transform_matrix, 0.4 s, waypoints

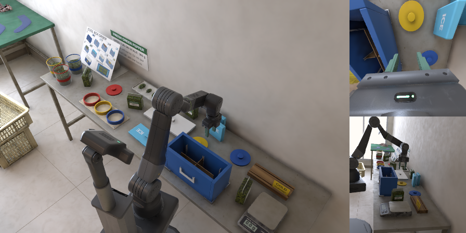R 539 -143 1026, 0 0 -100, 94 -33 0, 49. Base. Camera -535 -455 2261, 63 31 -71, 44 -90 0
matrix: 0.334 0.943 -0.005 0.539 0.943 -0.334 -0.001 -0.143 -0.003 -0.004 -1.000 1.026; gripper: 0.049
base: 0.000 0.000 0.000

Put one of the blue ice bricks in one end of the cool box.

matrix: 0.384 0.923 0.003 0.694 0.923 -0.384 0.001 -0.134 0.002 0.003 -1.000 0.997
